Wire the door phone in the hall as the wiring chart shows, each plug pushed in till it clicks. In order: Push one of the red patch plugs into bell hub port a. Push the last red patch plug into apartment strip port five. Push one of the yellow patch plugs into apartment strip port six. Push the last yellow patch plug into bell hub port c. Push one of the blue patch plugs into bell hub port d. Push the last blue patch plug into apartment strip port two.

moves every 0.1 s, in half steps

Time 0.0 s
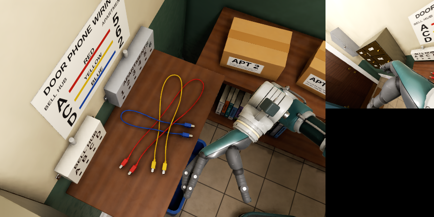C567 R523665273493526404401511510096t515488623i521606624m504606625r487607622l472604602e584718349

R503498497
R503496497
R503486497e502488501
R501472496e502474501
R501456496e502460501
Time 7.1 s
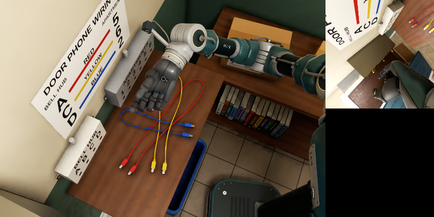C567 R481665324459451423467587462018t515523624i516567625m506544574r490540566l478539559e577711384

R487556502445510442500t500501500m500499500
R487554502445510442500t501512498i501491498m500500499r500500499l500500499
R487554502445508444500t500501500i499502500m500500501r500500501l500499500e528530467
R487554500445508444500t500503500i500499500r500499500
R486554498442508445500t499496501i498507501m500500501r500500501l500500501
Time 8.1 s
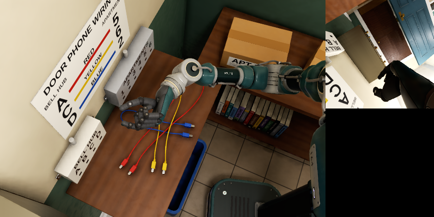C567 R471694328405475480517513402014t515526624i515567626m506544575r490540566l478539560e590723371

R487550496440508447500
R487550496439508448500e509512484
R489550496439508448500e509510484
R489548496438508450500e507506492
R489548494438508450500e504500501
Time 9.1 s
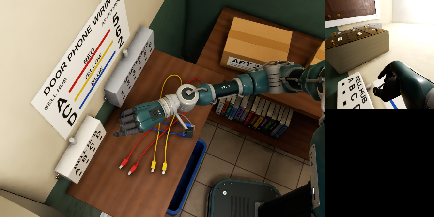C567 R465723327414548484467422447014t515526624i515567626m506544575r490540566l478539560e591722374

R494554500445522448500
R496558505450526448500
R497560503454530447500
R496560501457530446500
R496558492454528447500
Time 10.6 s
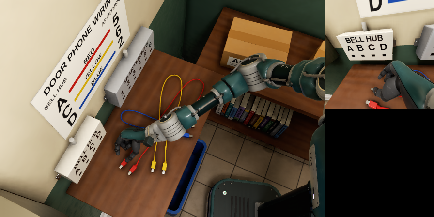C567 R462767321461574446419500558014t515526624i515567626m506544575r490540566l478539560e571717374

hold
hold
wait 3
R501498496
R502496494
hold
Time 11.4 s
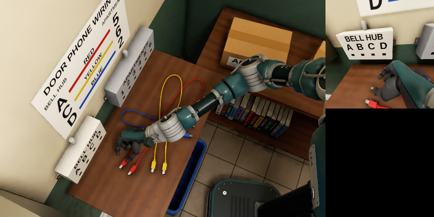C567 R462767321461575446419500558014t515526624i515567626m506544575r490540566l478539560e571717374

hold
R503500499
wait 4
R505512497
R508528496
R509536492500498500500
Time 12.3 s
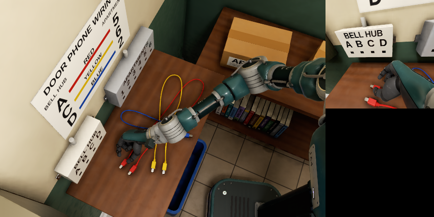C567 R463771321461575446419500558014t515526624i515567626m506544575r490540566l478539560e572718373

R509532492
R506526496
R503518497
R501514498
R503514499
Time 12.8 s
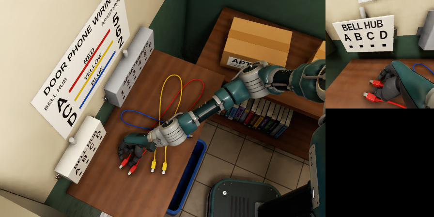C567 R463777320462575445418500557014t515526624i515567626m506544575r490540566l478539560e573720370

R503514499
R503510497
hold
R501502498
R501500498e494494506
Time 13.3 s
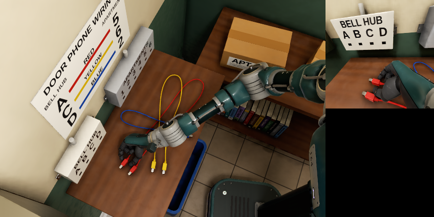C567 R463779320462575445418500557014t515526624i515567626m506544575r490540566l478539560e573721369

hold
hold
Rt499503500i500496500
Rt500505500i501494500
Ri501493500
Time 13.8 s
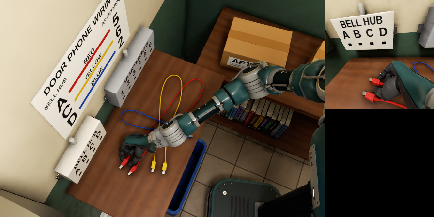C567 R463779320462575445418500557009t516529624i516563626m506543574r490540566l478539560e572720369

Rt500505500i501493500
Rt499504500i500493500
Rt499504500i500493500
Rt499503499i500495498
Rt500510497i502489496m500500498r500500498l501500498
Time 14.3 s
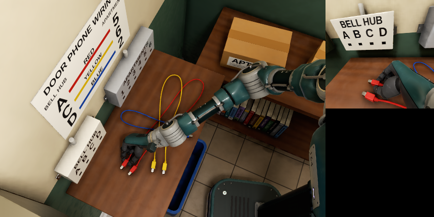C567 R463779320462575445418500557004t515531625i516557626m506543574r490540566l478539560e572720369

Rt501512496i502488495m500500497r500500497
Rt501510497i502491497m500500497l501500497
Rm500500497r500500497l501500497
Rm500500497r500500497
Rm500500497r500500497l500500498
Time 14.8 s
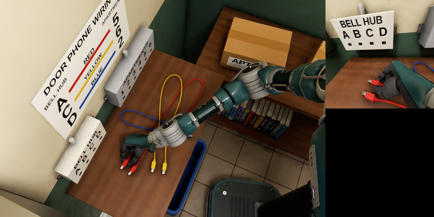C567 R463779320462575445418500557003t516532624i517557626m506544569r490540561l479539555e572720369

Rm500500497r500500497l500500498
R501496496
R501482496m500500497r500500497l500501498
R500466494496502499500
R494452487487506496500m500500497r500501498l500501498
R488448479475512492500
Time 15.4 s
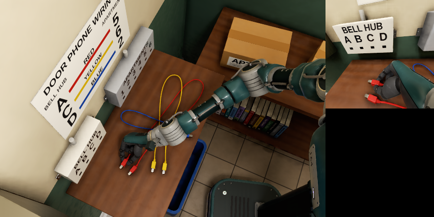C567 R463773319462573443419503559003t516533624i517557626m506544565r491540558l479540553e572719371

R483456475465518491500
R483468475459522489500t501508498m500501498r499501499l500501499
R484478478458524486500
R483482482458526486500e490508480
R483486482458526488500t502508498i501492497r500502499e493510477
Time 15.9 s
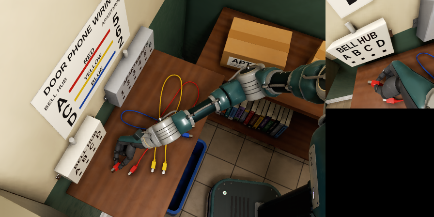C567 R458765313456555429434533567001t516534624i517555626m506545563r490541557l478541551e569721367

R485490482458526488500e494512473
R487492483458528488500e497514470
R487492483458528488500
R487492481459528489500t500508498i501491497
R487494481460526487500
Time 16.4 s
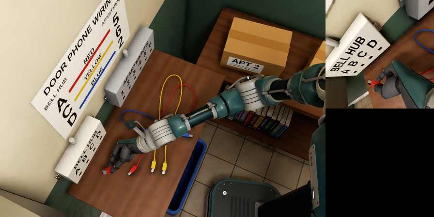C567 R453762309442533425455564563001t516534624i517555625m506545563r490543556l478542551e569724359

R489494482460528487500
R490494480458528488500
R492494479458528488500
R492492479459528489500
R492494479460528487500e500512456
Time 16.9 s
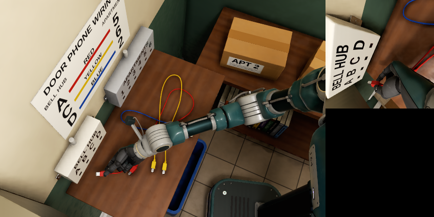C567 R450760305427514433477588543001t515533624i517554625m506545563r490543556l478542551e570729347

R493494477460528487500e499510453
R491490476460528487500e500508449
R492490474460528487500e500508443
R492490474464528488500e499506445
R491490476468524489500
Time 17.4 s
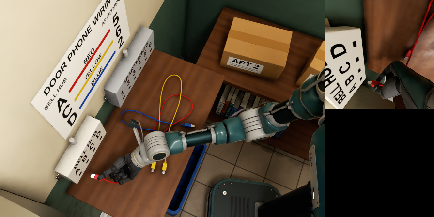C567 R447758300413503450496599513001t515533624i517554625m506545563r490543556l478542551e570731334

R483488482475518494500
R476490490484512497500
R480494498492506498500
R487496500
hold
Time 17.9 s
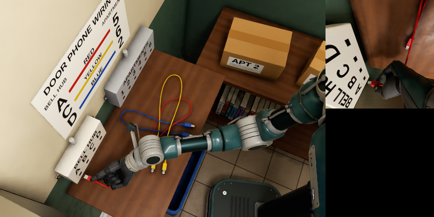C567 R442756298409500459500600500001t516533624i517554625m506545563r490543556l478542551e566730328

hold
hold
hold
hold
hold
hold
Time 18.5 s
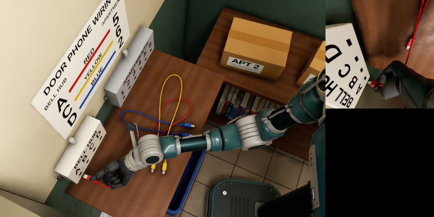C567 R441756298409500459500600500002t516533624i517554625m506545563r490543556l478542551e566730328

hold
hold
hold
hold
hold
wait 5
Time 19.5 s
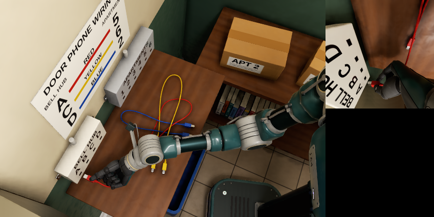C567 R441756298409500459500600500002t516533624i517554625m506545563r490543556l478542551e566730328

hold
hold
hold
hold
hold
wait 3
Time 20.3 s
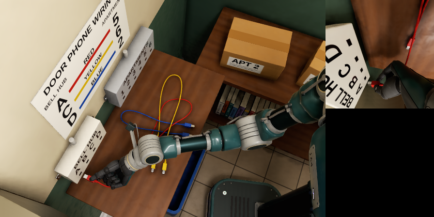C567 R441756298409500459500600500002t516533624i517554625m506545563r490543556l478542551e566730328

hold
hold
hold
hold
hold
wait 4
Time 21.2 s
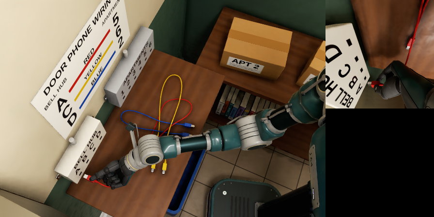C567 R441756298409500459500600500002t516533624i517554625m506545563r490543556l478542551e566730328

hold
hold
hold
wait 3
R501500498499502496500
R498500499497502489500
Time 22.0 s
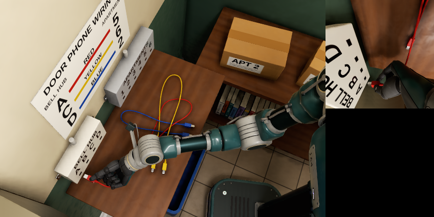C567 R441756298409501459501600500002t516533624i517554625m506545563r490543556l478542551e566730328

R496500499496504480500
R496502499495504475500e468486506
R497502497495504477500t500510497i501490497
R498502499495504482500i501491497
hold
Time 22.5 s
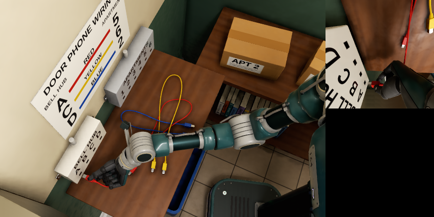C567 R440757299409516462519598495001t515533624i516554626m506545563r490543556l478542551e560727328

hold
hold
hold
hold
hold
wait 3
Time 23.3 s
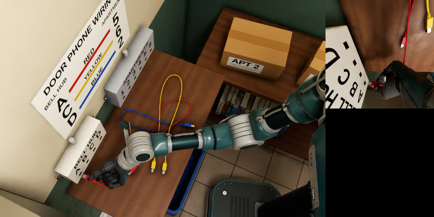C567 R440757299409517462520598495001t515533624i516554626m506545563r490543556l478542551e560727328

hold
hold
hold
hold
hold
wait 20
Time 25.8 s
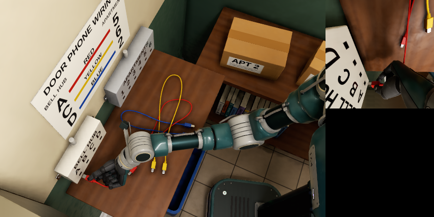C567 R440757299409517462520598495001t515533624i516554626m506545563r490543556l478542551e560727328

hold
hold
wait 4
R498498499499502497500e489494509
R496498501497504495500e486492512
R496498501497504495500
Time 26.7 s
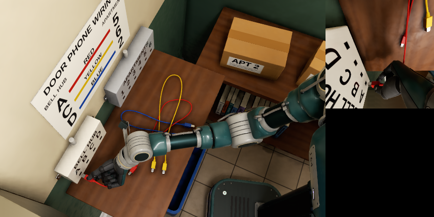C567 R439757299409518464522597493001t515533624i516554626m506545563r490543556l478542551e558726329

R498500499
R496498501
R493498502
R491496503
R491496503
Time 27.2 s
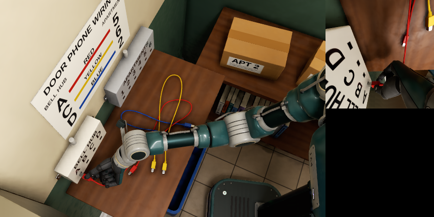C567 R437757300409519464523597493001t515533624i516554626m506545563r490543556l478542551e556725329

R491496503
R492496504
Rt502511497i502488496
Rt503513497i502486495
R496498501t504515496i503484494
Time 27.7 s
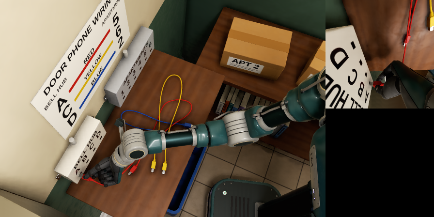C567 R437757301409519464523597493001t512534624i516555626m506545563r490543556l478542551e555724329

Rt505517494i504481492
Rt506519493i504480491
Rt506519493i502479491
R498496499
Rt508519494i503479491
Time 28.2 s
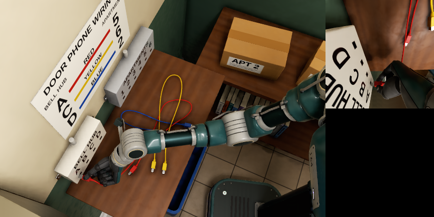C567 R436756301409519464523597493000t508535623i516555626m506545563r490543556l478542551e555724330

hold
hold
hold
hold
R503498497
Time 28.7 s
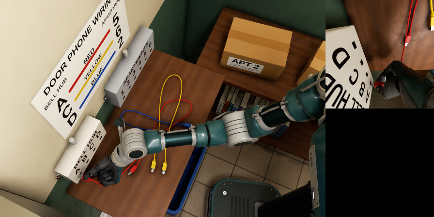C567 R436756301409519464523597493001t508534624i516555626m506545563r490543556l478542551e555724330

R506498494
R511500493t509519494i504480492
R513500492t508514497i502486495
R513498492t508512497i502488496
R511498491
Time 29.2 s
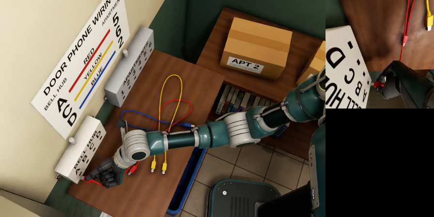C567 R438756300409519464523597493002t509533624i516555626m506545563r490543556l478542551e557725329

R509500492
R506500494
hold
R503498497
hold
hold
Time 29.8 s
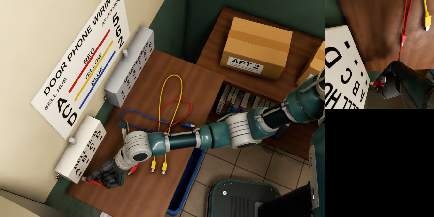C567 R439756299409519464523597493003t510533624i516556626m506545563r490543556l478542551e557726329

hold
hold
hold
hold
hold
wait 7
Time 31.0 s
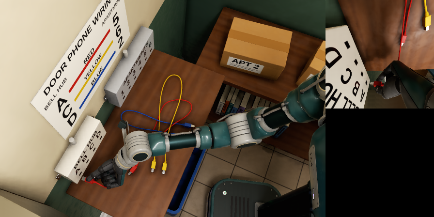C567 R439756299409519464523597493003t511533625i516556626m506545563r490543556l478542551e558726329

hold
hold
hold
hold
hold
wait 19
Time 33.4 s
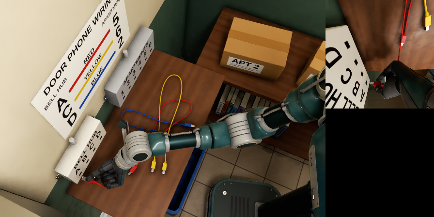C567 R439756299409519464523597493003t511533625i516556627m506545563r490543556l478542551e557726329

R503500499500504506500
R502502501501508511500
R503502499500512513500
R503502499499512515500
R503502499499512515500e521508475
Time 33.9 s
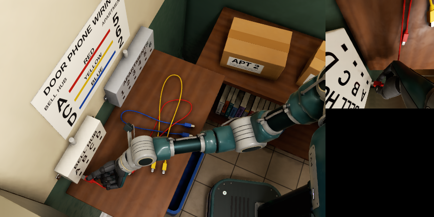C567 R439757300405510471513599491003t511533625i516556627m506545563r490543556l478542551e561728326

R501504503500512513500
hold
R497500501
R492498504
R490498505
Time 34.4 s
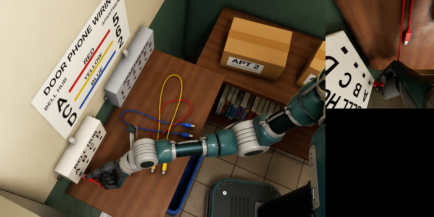C567 R438757301403506475508599491003t511533625i516556627m506545563r490543556l478542551e563728323

R491498503
R491494501
R491494501
R489494503t505515496i502484494
Rt506516496i503482494
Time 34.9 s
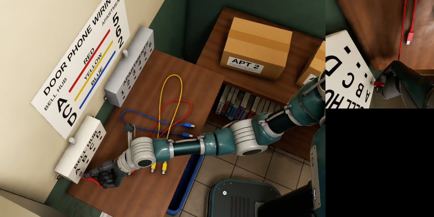C567 R436757301403506475509599491002t510533624i516556627m506545563r490543556l478542551e561727324

Rt506518495i503480493
Rt507520494i504478492
Rt507522493i504476490
Rt508524492i505475489
hold
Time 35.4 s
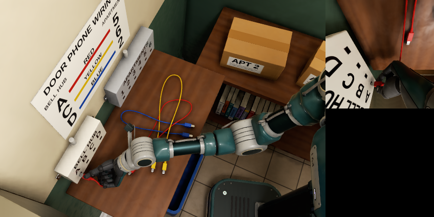C567 R436757302403506475509599491001t508534624i517555627m506545563r490543556l478542551e561727324

hold
hold
R496494499
R499494497
R504494495
R508494494
